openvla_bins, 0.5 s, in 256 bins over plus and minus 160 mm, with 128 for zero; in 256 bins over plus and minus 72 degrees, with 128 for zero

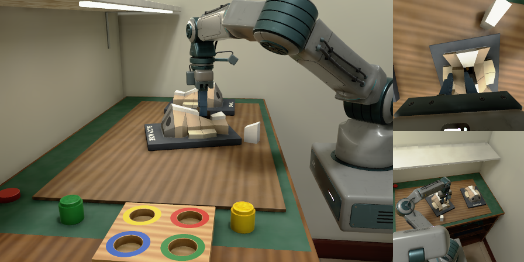R 18 -60 1043, 1 96 30, 11 29 -95, 26. Base. Camera 334, 0 -95 -30

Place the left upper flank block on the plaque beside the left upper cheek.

127 141 133 128 128 128 2 128 128 128
